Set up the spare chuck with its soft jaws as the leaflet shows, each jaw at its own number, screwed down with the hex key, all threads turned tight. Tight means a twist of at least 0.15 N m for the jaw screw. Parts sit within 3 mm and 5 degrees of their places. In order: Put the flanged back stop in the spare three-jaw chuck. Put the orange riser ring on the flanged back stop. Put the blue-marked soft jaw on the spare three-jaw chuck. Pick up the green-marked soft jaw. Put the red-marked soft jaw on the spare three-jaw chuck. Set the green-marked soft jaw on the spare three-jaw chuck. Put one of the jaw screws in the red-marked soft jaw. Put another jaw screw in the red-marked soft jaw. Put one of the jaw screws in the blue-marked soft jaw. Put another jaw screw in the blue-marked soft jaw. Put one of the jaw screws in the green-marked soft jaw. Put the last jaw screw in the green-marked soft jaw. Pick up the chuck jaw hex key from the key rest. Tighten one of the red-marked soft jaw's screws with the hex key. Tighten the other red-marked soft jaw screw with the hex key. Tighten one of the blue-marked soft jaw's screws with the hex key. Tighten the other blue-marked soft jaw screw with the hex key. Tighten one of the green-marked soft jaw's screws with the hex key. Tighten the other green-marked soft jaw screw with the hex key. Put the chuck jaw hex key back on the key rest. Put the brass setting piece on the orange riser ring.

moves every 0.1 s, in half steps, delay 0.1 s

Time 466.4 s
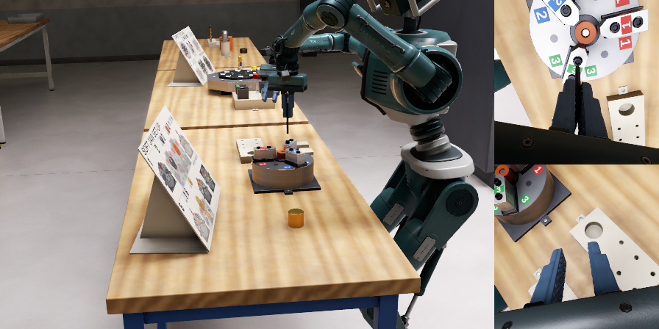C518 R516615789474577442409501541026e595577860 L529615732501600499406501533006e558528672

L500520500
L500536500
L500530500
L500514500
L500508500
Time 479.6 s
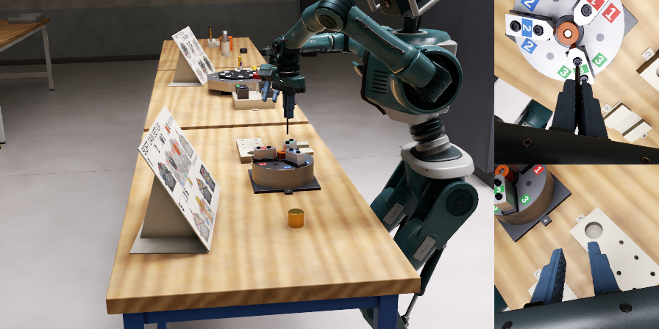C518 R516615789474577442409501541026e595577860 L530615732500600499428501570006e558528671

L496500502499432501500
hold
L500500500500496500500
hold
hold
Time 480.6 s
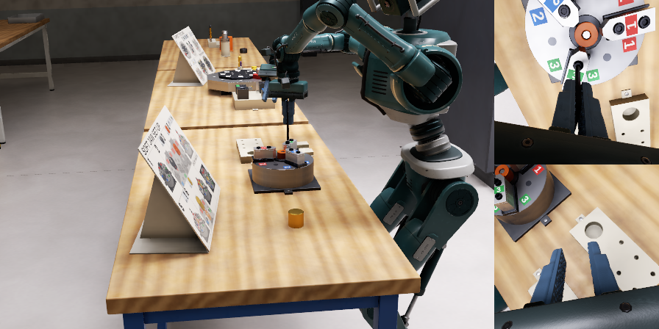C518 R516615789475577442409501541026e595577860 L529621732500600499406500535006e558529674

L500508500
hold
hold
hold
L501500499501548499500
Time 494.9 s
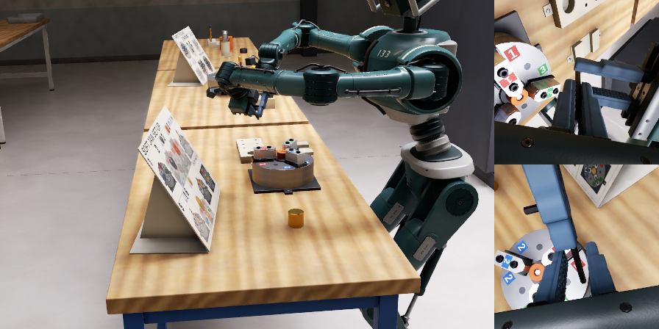C518 R504613731475577441409502540014e547566832 L504609728532565569526424559006e545573644

hold
hold
hold
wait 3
L500500500500498500516
hold
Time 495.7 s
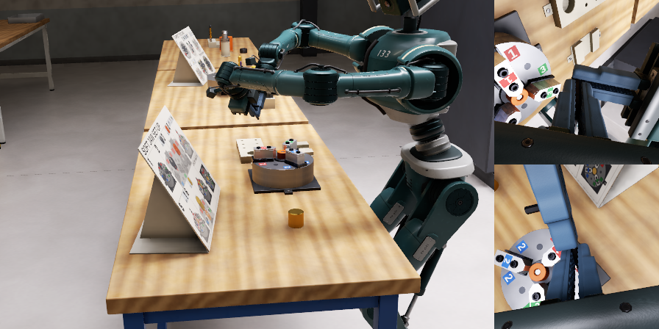C518 R504613731476577441408502540006e547566832 L504609728532565569526424560007e545573644

hold
hold
hold
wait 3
R513514528507530495500 L491480478
R527528557514560491500 L480460457
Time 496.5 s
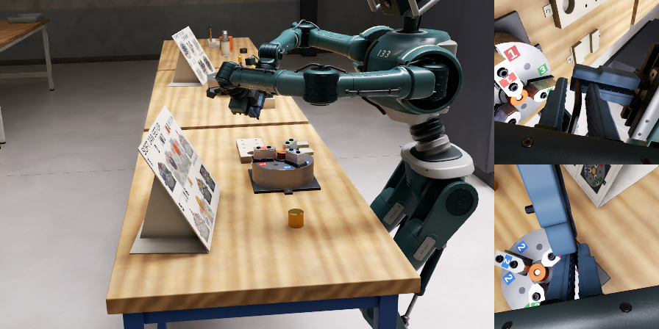C518 R505614733472579445412502548006e548565833 L503608726531565569526424560022e546573643

R536532571516576488500e516480512 L480452439499500501500e506490481
R539538576515584484500e507482501 L488460427494502503500
R542540579513588480500e501488499 L506482411485500508500
R546540580512588478500e497496497 L531508398474500511500
R550540581509588476500e499504499 L547524392468500514500
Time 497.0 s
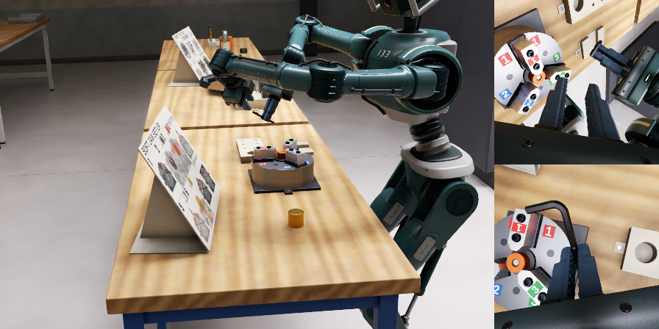C518 R516624754458589485471503596006e551562835 L504601705527574561530433568022e552567631

R552540580505588474500e503508503 L552530390467502516500
R554540577502588474500 L552530390465502514500
R556540575498588476500 L552528390465500514500
R557540574492588476500 L552528390465500514500
R557540571488588478500 L552528390465502514500
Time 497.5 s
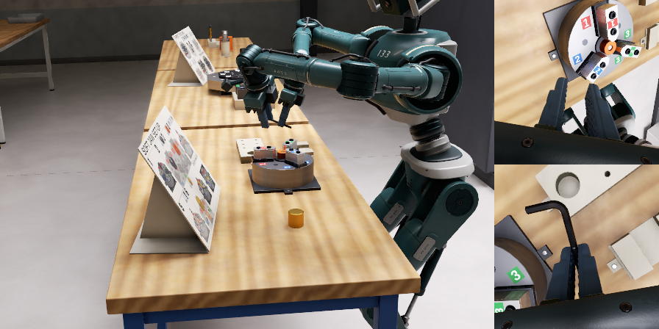C518 R529634772476597510545502589006e556567841 L516608677516591538537459583022e569563611

R554538568486586482500e563524550 L552528390467502513500
R554538566485586484500 L552528387467500513500
R549538559481584488500 L552526387465500514500e582504455
R543540553481578491500 L549524390465500514500
R529546537487554494500 L536516419475502510500
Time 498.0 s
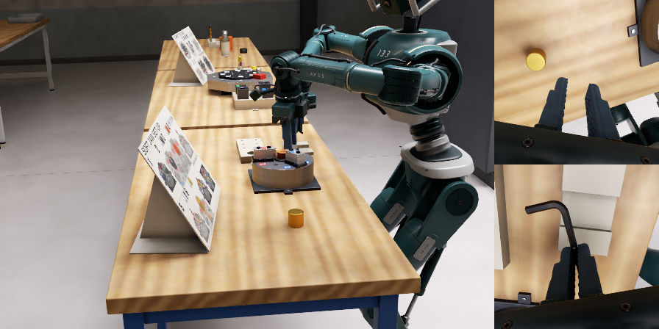C518 R543645790498600503596501529006e579575855 L531616647503600507540492591022e591565597

R515556519494524497500 L517508464489502503500
R505544507 L501504493
R500520503
L500500500
hold
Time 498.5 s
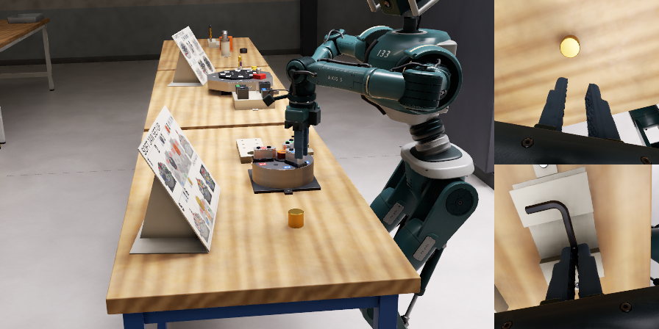C518 R546655794501600499599500511006e582578857 L534617639500600499541501591022e594566596

hold
hold
R501502499
R501506499
R501508499
R500510500
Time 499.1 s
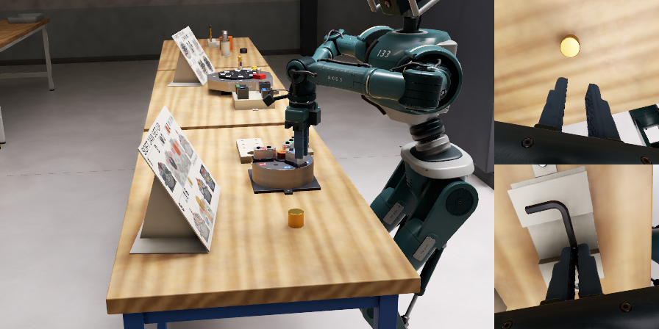C518 R546656794501600499599500512006e581578856 L534617639500600499541501591022e594566596

R500510500
R501510499
R501508499501502501500
R500508500
R500508500500500500500
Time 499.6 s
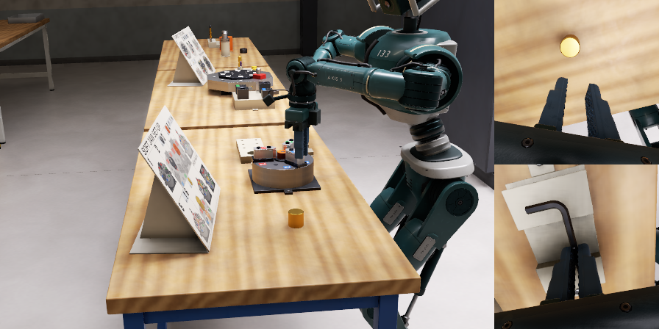C518 R546658794500600500599500511006e580578856 L534617639500600499541501591022e594566596

R500508500
R501508499
R500508500
R500508500
R500508500
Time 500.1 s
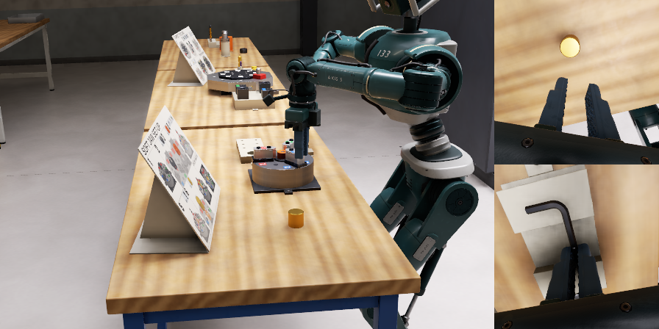C518 R546660794500600499599500511006e580579856 L534617639500600499541501591022e594566596

R500500500
hold
hold
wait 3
R500500500500500500516
hold
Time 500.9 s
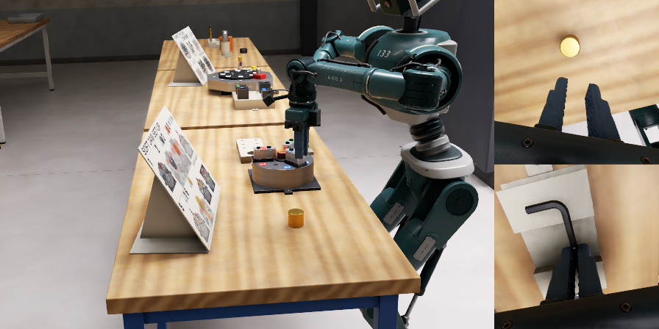C518 R546660794500600499599500511006e580579856 L534617639500600499541501591022e594566596

hold
hold
hold
hold
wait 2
R494458500 L508544488500500500540
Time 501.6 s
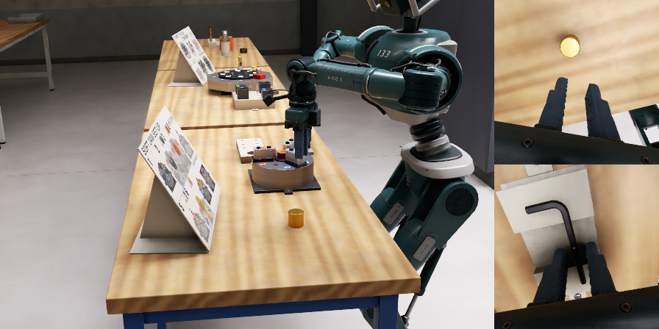C518 R546659794501600499599500511022e580579856 L534618639500600499541501591022e594566596

R484418499 L517588478500500500540
R459400498 L520602475500500500540
R432402500 L515594481500500500540
R419402502 L508576488500500500540
R418402501 L504558496500500500536
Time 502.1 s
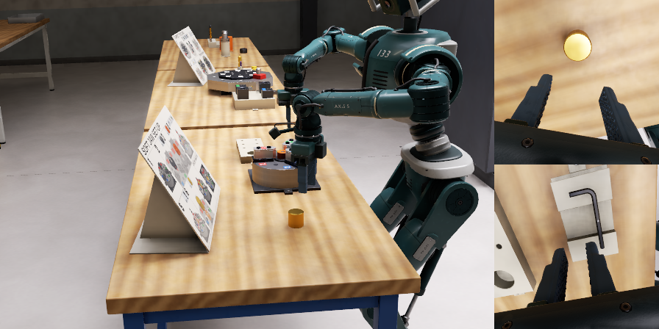C518 R533635794500600499599500511022e577574855 L538641634501600499541501591063e599574594

R419402499e451462474 L501530499
R425410499e453456471 L500510500
R452444499e471476481
R483482501e490496493
hold
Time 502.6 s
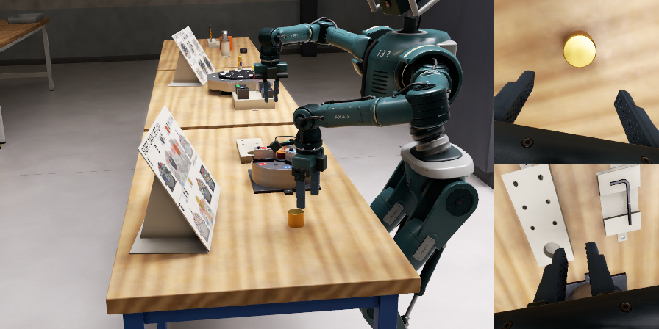C518 R518617793500600499599500511022e568567850 L538645634501600499541501591090e598575594

hold
hold
hold
L482516505500500500472
L466532510e458500513
L465538511e457498515
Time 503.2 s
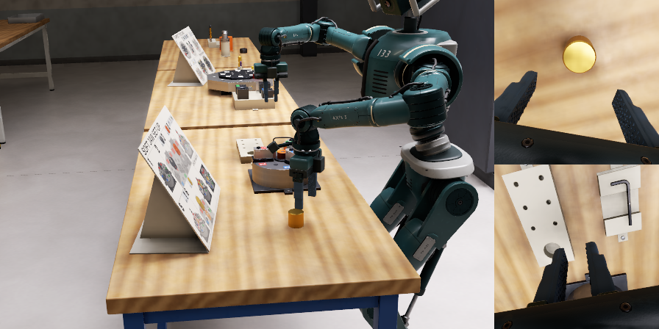C518 R518617794500600500599500511022e568566850 L534649635501600499541501591076e594575595

L472536510
L483534506
L496532502
L500522500501500501500
L500512500
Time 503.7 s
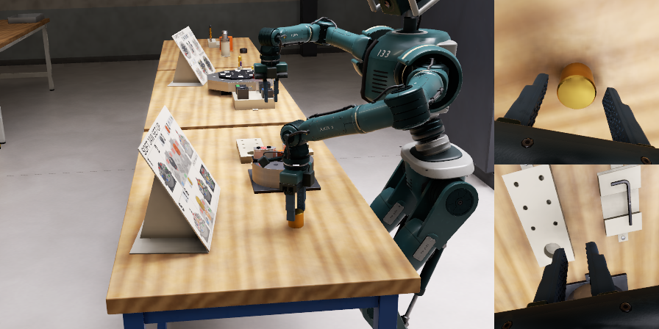C518 R518617794500600499599500511022e568567850 L530658636500600499541500591062e588577597

hold
L500502500
hold
hold
L500500500500500500460
L500500500500500500460
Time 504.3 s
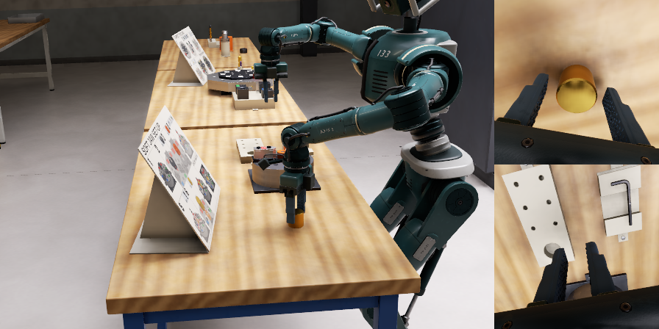C518 R518617794500600499599500511022e568567850 L530658636500600500541500591055e588577597

L500500500500500500460
L500500500500500500460
L500500500500500500460
hold
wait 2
L500462503
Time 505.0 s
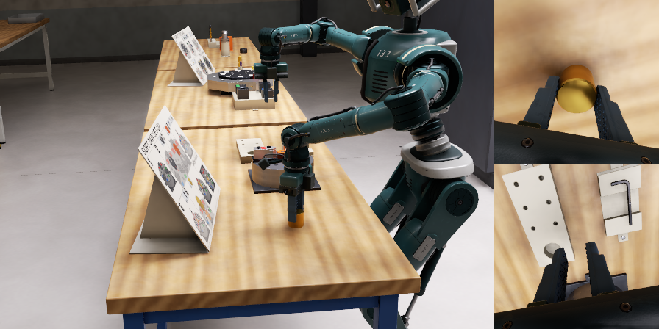C518 R518617794500600499599500511022e568567850 L530658636500600500541500591040e588577597

L501428514
L495424550
L493438585
L492450607e438474533
Re500500500 L494456611e428472543
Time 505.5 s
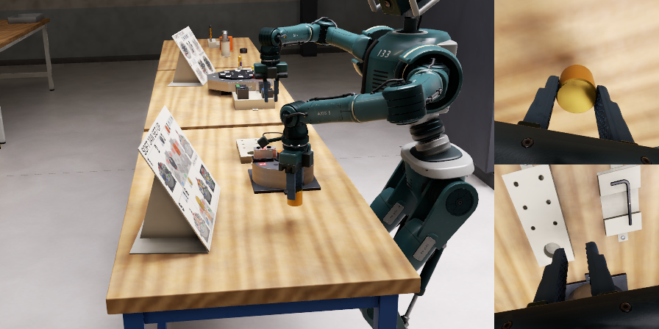C518 R518617794500600500599500511022e568567850 L529642653500600499541501591040e581572601

L495460612e427476550
L494460614e426476557
L494462611e428478567
L494460611e432476571
L494462611e437476578
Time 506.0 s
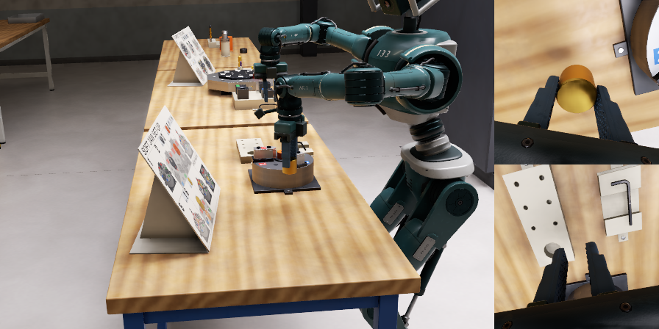C518 R518617794500600500599500511022e568567850 L527631683500600499541501591040e561565618

L492460612
L494462611
L494462611
L495470606
L496482596e471488585
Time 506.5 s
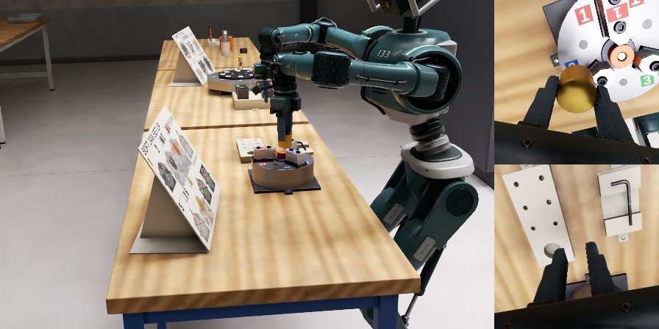C518 R518617794500600500599500511022e568567850 L525622713500600499541501591040e547561643

L497512560e483500555
L498538523e491518519
L499532501e496518502
Le500504497
L501498499
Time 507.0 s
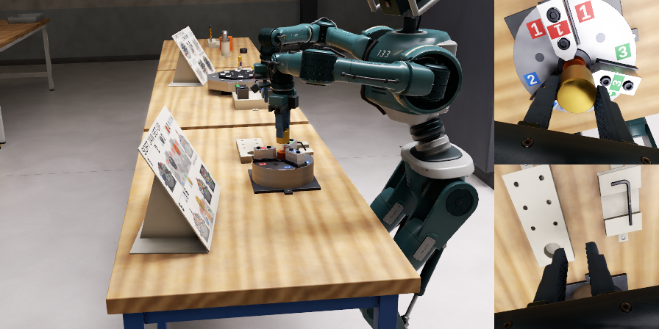C518 R518617794500600500599500511022e568567850 L525627721500600499541501591040e544563650

hold
hold
hold
L500500500
L499504499
L500508497501500499500
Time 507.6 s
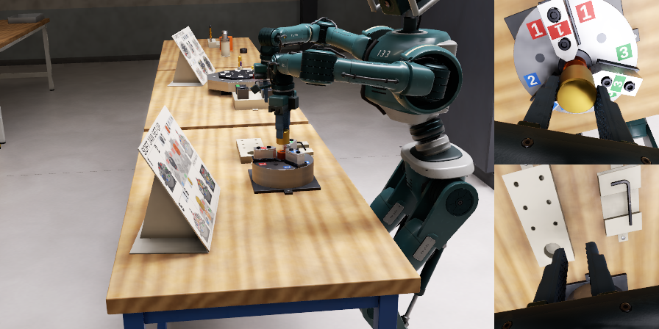C518 R518617794500600499599500511022e568567850 L525628721500600499541501591040e544563650

L500508497
L500508500
L500508500
L500508500
L500508500
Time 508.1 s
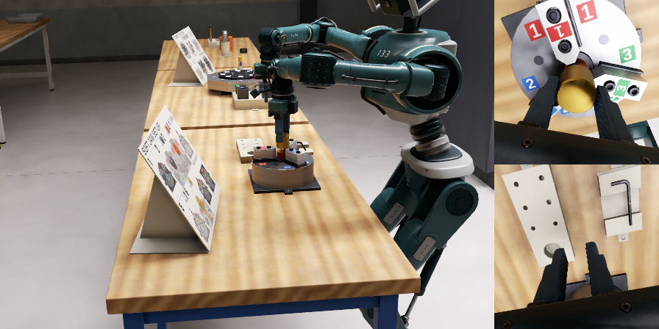C518 R518617794500600499599500511022e568567850 L525631721500600500541500591040e544565650

L500508500
L500508500
L500508500
L501508501
L501506501
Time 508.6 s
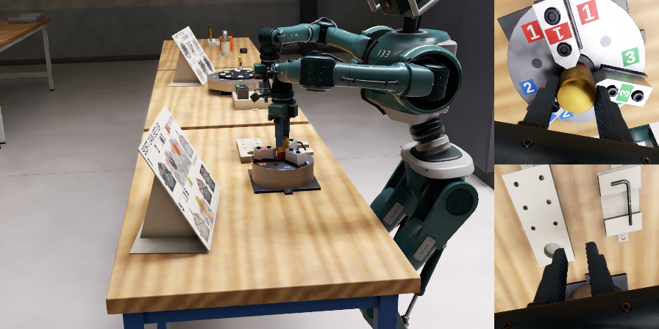C518 R518617794500600499599500511022e568567850 L525634721500600499541501591040e544566650

L500498500
hold
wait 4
L500498500500500500514
L500500500
hold
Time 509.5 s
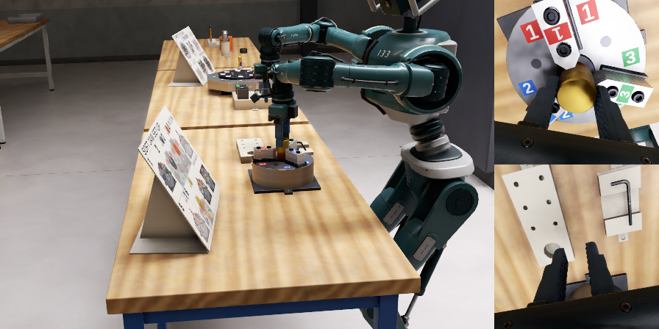C518 R518617794500600499599500511022e568567850 L524634721500600499541500591049e544566650

hold
hold
hold
L501462496
L502426483500500500523
L506432446
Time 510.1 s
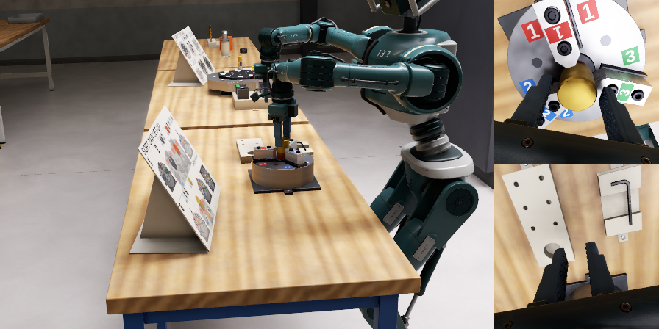C518 R518617794500600499599500511022e568567850 L525628720500600500541500591054e545563648

L511460405
L512478381e549488399
L511484378499500499500e558490401
L514486378497500500500
L514488375
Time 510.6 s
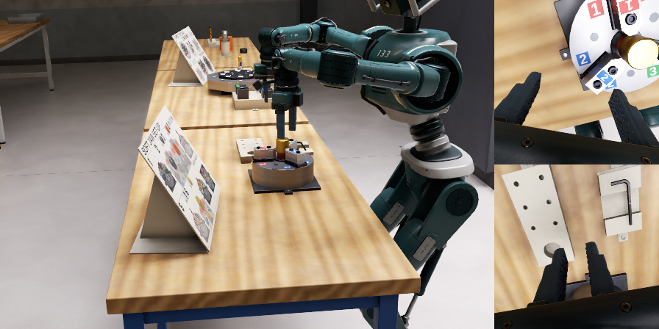C518 R518617794500600499599500511022e568567850 L528618689500600499541501591077e559560622

L514488375
L513488376
L513488376e588512434
L513488373e589510444
L511488375497500500500e586514454
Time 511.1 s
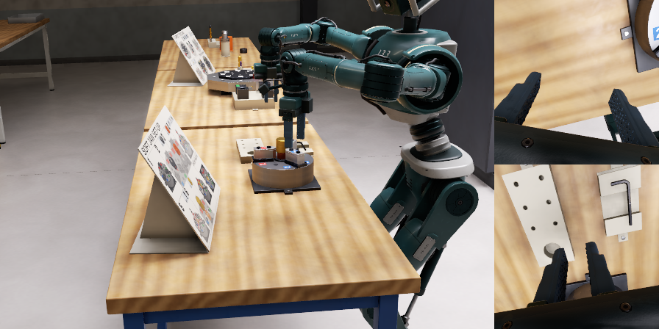C518 R518617794500600499599500511022e568567850 L532615659500600500541500591077e583564601

L512488383e575518465
L508494429e543512482
L503498476e511504497
Le499498501
hold
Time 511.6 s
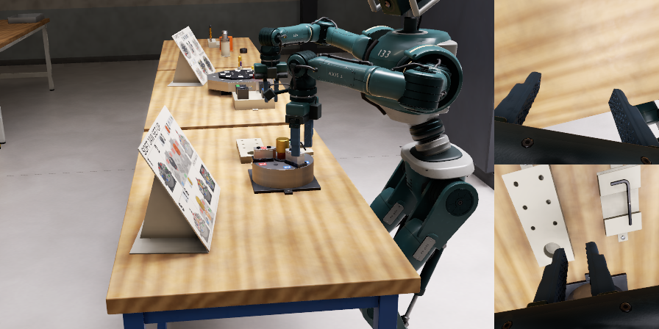C518 R518617794500600499599500511022e568567850 L534613639500600499541501591077e594566596

hold
hold
hold
hold
hold
